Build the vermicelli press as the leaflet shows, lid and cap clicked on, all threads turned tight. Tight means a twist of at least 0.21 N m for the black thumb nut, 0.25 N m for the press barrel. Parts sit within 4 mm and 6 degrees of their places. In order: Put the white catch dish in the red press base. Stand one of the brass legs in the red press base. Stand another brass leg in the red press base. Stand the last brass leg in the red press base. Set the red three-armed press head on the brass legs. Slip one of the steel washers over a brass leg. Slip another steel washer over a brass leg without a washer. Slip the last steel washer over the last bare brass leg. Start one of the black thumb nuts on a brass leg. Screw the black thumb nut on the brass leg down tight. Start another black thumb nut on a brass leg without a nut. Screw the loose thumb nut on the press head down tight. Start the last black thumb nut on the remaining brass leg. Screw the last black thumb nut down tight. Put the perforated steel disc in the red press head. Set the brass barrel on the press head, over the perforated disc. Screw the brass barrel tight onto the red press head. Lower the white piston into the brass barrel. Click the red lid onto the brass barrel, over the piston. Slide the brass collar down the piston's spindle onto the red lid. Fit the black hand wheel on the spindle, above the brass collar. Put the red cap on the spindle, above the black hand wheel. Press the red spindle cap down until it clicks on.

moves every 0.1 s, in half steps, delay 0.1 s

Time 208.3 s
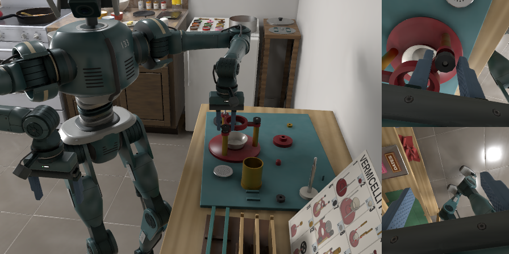C530 R417651424499600499401499513096e343590436 L527656515501600498400501506034e544600590

L500500500500410500500e502496499
L500502500498394501500
L500500500498394501500
L501500502498392501500
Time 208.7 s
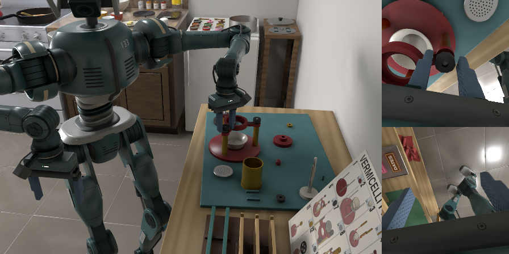C530 R417651424499600499401499513096e343590436 L527656515501600498416500447034e544599590

L500500500498394501500e502496499
L500500500501392502500
L500500500501394502500
L500500500498394501500
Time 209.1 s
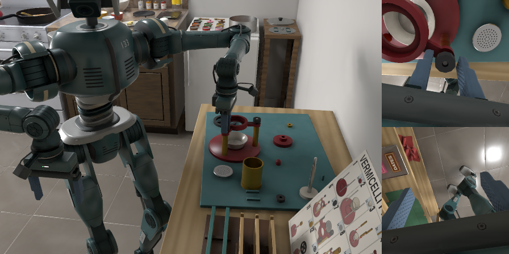C530 R417651424499600499401499513096e343590436 L527656515501600499480499402034e544599590

L500500500497394499500
L500500500498392501500
L500500500498394501500e502494499
L500500500500394500500
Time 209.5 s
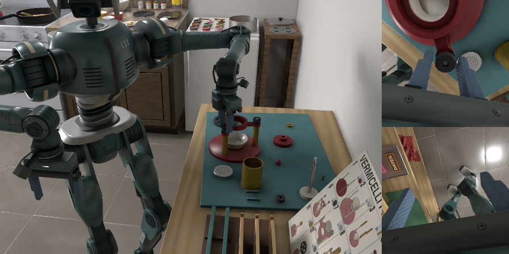C530 R417651424499600499401499513096e343590436 L527656515501600498556498417034e544600590

L500500500500394500500
L500500500498394501500
L500500500498394501500
L500500500498394501500
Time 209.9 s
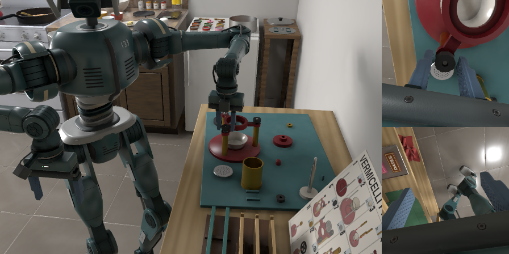C530 R417651424499600499401499513096e343590436 L527656515501600498598498482034e544600590

L500500500498392501500e501494497
L500500500498392501500
L500500500498394501500
L500500500501394502500
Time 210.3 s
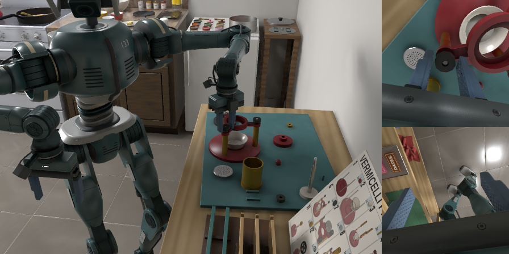C530 R417651424499600499401499513096e343590436 L527656515501600498581500558034e544599590

L500500500501394502500
L500500500498392501500
L500500500498392501500e501496502
L500500500500394500500
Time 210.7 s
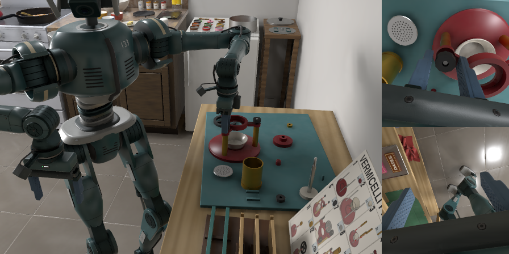C530 R417651424499600499401499513096e343590436 L527656515501600498515502599034e544600590

L500500500500400500481
L500500500500436500500
L500500500500484500500
L500500500500540500500
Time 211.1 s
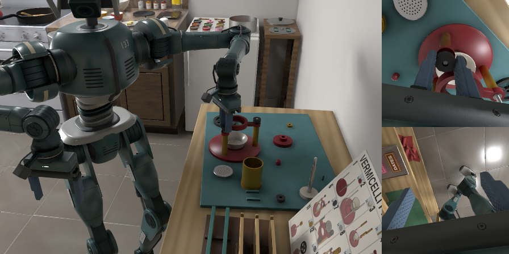C530 R417651424499600499401499513096e343591436 L527656515501600499459502591026e544600590

L500500500500584500500
L500500500500604500500e500496500
L500500500502606499500
L500500500502606499500
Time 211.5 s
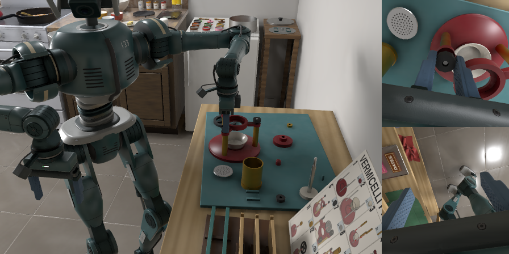C530 R417651424499600499401499513096e343590436 L527656515501600498518502598025e544600590

L500500500502608499500
L500500500502606499500
L500500500501608497500e502494499
L500500500501608497500
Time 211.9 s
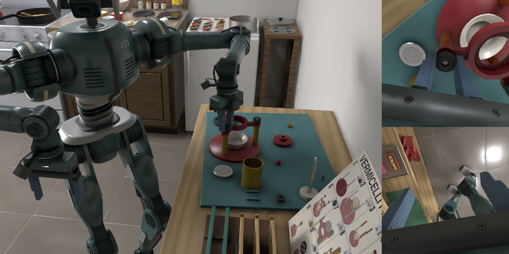C530 R417651424499600499401499513096e343590436 L527656515500600498583501556025e544600590

L500500500501608497500
L500500500502606499500
L500500500502608499500
L500500500499608498500e500496500
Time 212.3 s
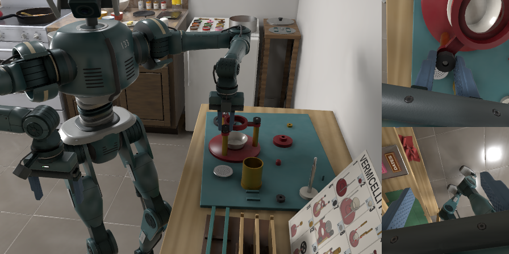C530 R417651424499600499401499513096e343590436 L527656515501600499598499479025e544600590

L500500500500608500500
L500500500500606500500
L500500500499606498500
L500500500501606497500
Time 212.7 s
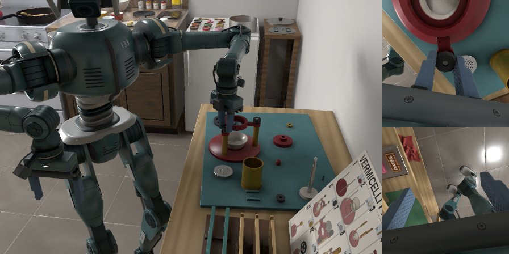C530 R417651424499600499401499513096e343590436 L527656515501600498553498415025e544600590

L500500500502606499500e502496499
L500498500502608499500
L502498499502608499500
L502498499502608499500
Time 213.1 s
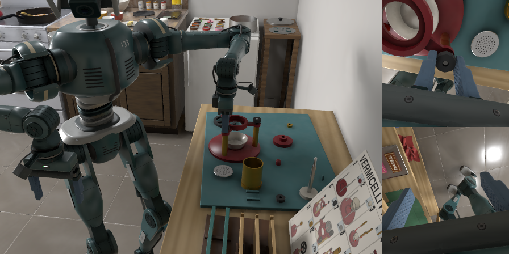C530 R417651424499600499401499513096e343590436 L527656515501600498476499403025e544600590

L502498499500606500500e502496499
L500498500500606500500
L500498500501606497500
L500498500501608497500
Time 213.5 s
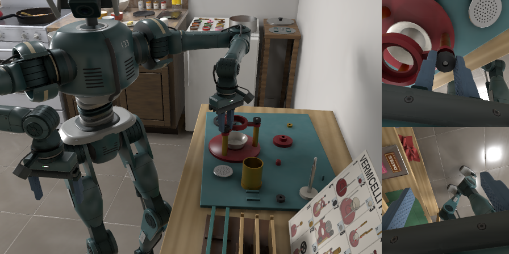C530 R417651424499600499401499513096e343590436 L527656515501600498414500450025e544600590

L500498500502600499510
L500498500501562497500e503494501
L500500500499522498500
hold
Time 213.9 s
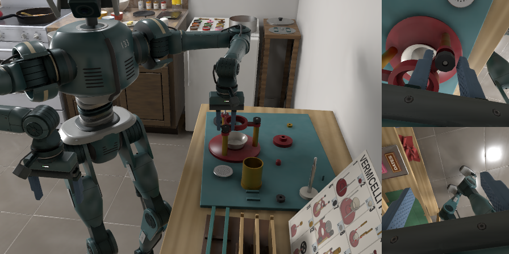C530 R417651424499600499401499513096e343590436 L527656515501600498400501505035e544599590

hold
hold
L500500500500454500500
L500500500501408502500
L500500500501390502500
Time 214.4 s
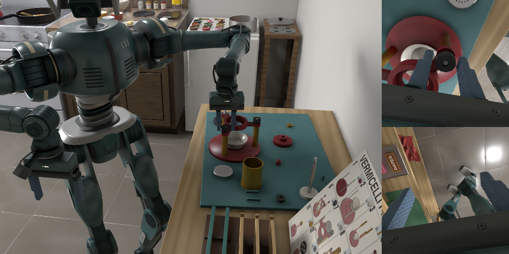C530 R417651424499600499401499513096e343590436 L527656515501600498400501492035e544599590

L500500500498388501500
L500500500498390501500e501496502
L500500500498390501500
L500500500500390500500
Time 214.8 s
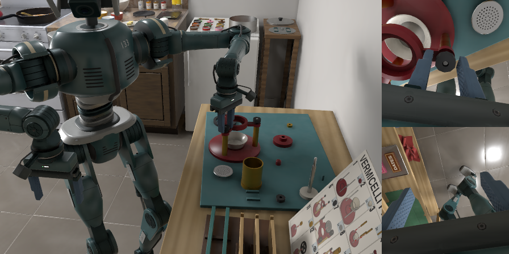C530 R417651424499600499401499513096e343590436 L527656515501600498438499422035e544600590

L500500500500390500500
L500500500498390501500
L500500500498390501500e501496502
L500500500498390501500
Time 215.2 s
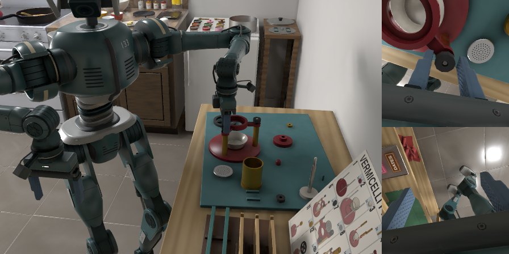C530 R417651424499600499401499513096e343590436 L527656515501600498515498401035e544600590

L500500500498390501500
L500500500498388501500
L500500500500390500500
L500500500501390502500e502496499
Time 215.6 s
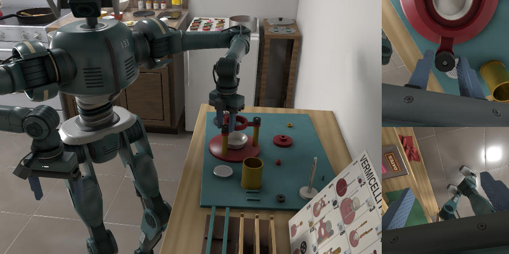C530 R417651424499600499401499513096e343590436 L527656515501600498583498445035e544600590

L500500500498390501500
L500500500498390501500
L500500500498390501500
L500500500500390500500e502496499
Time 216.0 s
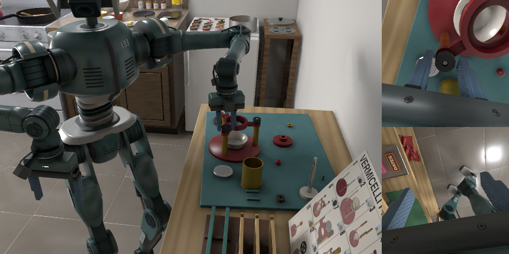C530 R417651424499600499401499513096e343590436 L527656515501600498597500524035e544600590

L500500500500388500500
L499500498498390501500
L500500500498398501481
L500500500500434500500
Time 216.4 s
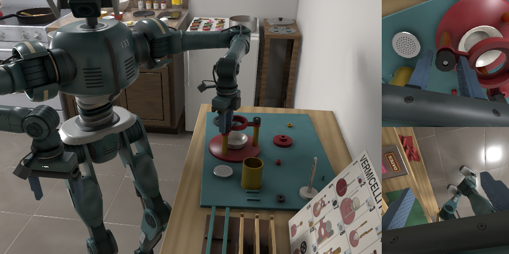C530 R417651424499600499401499513096e343590436 L527656515501600498548501587035e544600590

L500500500500484500500
L500500500500542500500
L500500500500588500500e501494502
L500500500502608499500
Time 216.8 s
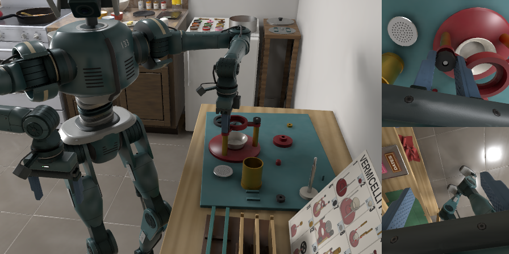C530 R417651424499600499401499513096e343590436 L527656515501600498534501594027e544600590

L500500500502610499500
L500500500502610499500
L500500500502610499500
L500500500501610497500
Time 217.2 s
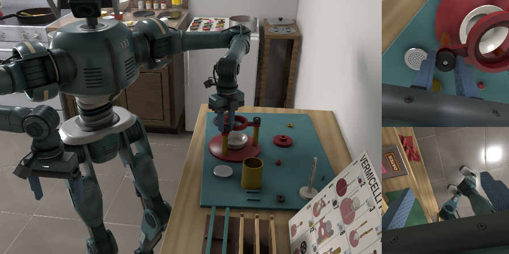C530 R417651424499600499401499513096e343590436 L527656515500600498592500539026e544600590

L500500500501610497500e502494499
L500500500501610497500
L500500500501612497500
L500500500501610497500
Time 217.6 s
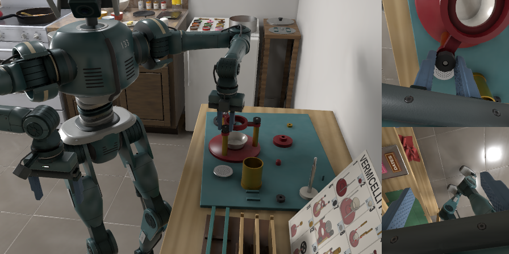C530 R417651424499600499401499513096e343590436 L527656515500600498591499459027e544600590

L500500500501610497500
L500500500501612497500e502494499
L500500500499610498500
L500500500500610500500
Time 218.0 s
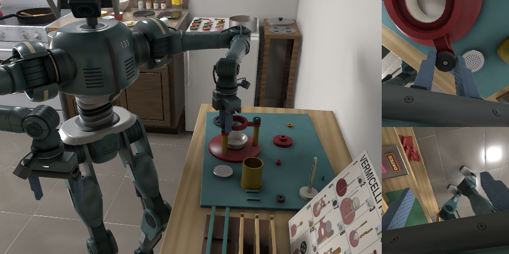C530 R417651424499600499401499513096e343590436 L527656515501600499532499405027e544600590

L500498500500610500500
L502498499499610498500
L502498499501610497500e502496499
L502498499501610497500
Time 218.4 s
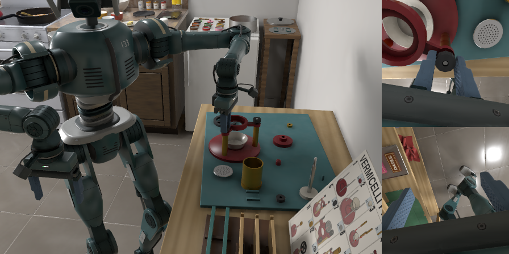C530 R417651424499600499401499513096e343590436 L527656515501600498452499412026e544600590

L500498500502610499500
L500498500501612497500
L500498500501604497510e502496499
L500498500501566497508
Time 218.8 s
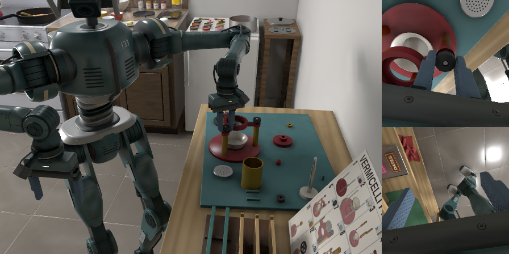C530 R417651424499600499401499513096e343590436 L527656515500600498403500476027e544600590

hold
hold
hold
hold
hold
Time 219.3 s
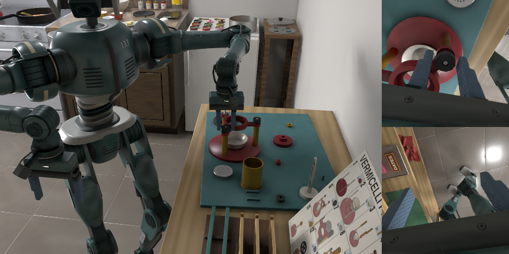C530 R417651424499600499401499513096e343590436 L527656515501600498400501505035e544599590

L500500500500456500500
L500500500499412503500
L500500500499396503500
L500500500500394500500e502498499
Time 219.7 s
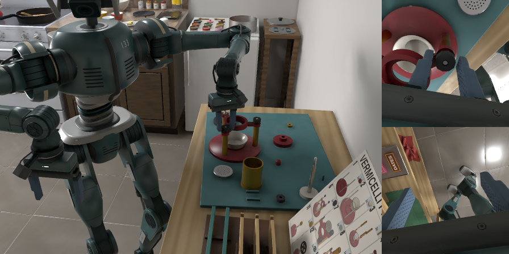C530 R417651424499600499401499513096e343590436 L527656515501600498407500464035e544600590

L500502500500396500500
L500500500498394501500
L502500499498394501500
L500500500498394501500e501496497
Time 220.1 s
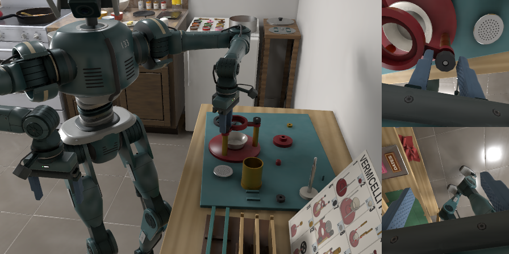C530 R417651424499600499401499513096e343590436 L527656515501600498461499408035e544600590

L500500500500396500500
L500500500498394501500
L500500500498394501500
L500500500498394501500
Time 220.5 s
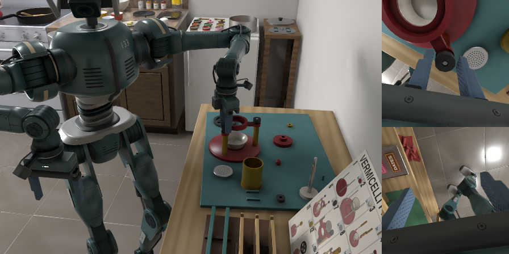C530 R417651424499600499401499513096e343590436 L527656515501600498537498407035e544600590

L500500500500394500500e502496499
L500500500500396500500
L500500500498396501500
L500500500498394501500
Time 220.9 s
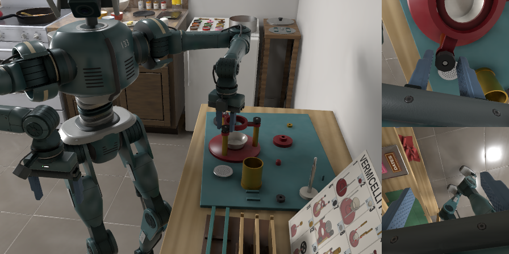C530 R417651424499600499401499513096e343590436 L527656515501600499592498461035e544600590

L500500500498394501500
L500500500498392501500e501494497
L500500500498394501500
L500500500498396501500
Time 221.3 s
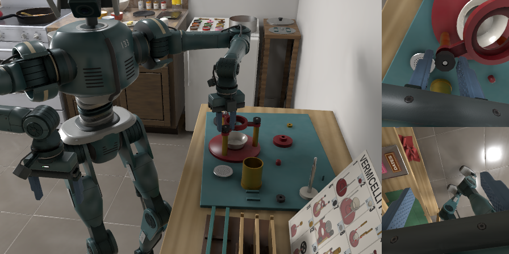C530 R417651424499600499401499513096e343590436 L527656515501600498592500539035e544600590

L500500500501396502500
L500500500501394502500
L500500500498394501500
L500500500498394501500e500496500
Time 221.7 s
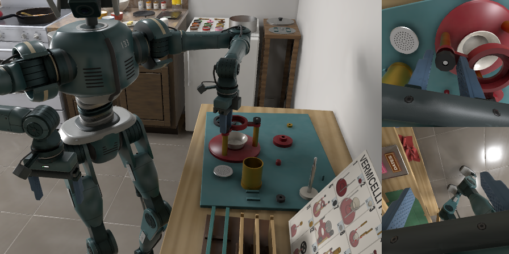C530 R417651424499600499401499513096e343590436 L527656515501600498537501593035e544600590

L500500500500394500500
L500500500500400500481
L500500500500438500500
L500500500500484500500
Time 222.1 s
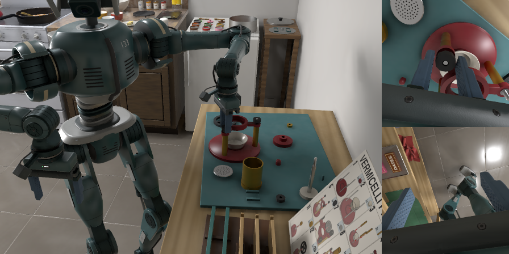C530 R417651424499600499401499513096e343590436 L527656515501600498465502594027e544600590

L500500500500542500500
L500500500500584500500
L500500500500602500500
L500500500502606499500e502494499
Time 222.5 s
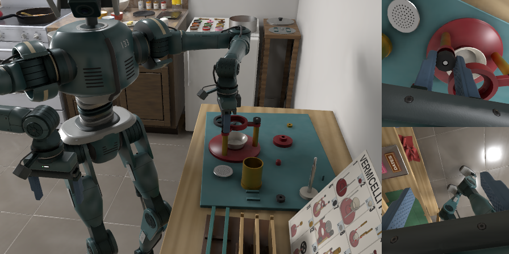C530 R417651424499600499401499513096e343590436 L527656515501600498502502600025e544600590

L500500500502606499500
L500500500502606499500
L500500500501606497500
L500500500501606497500
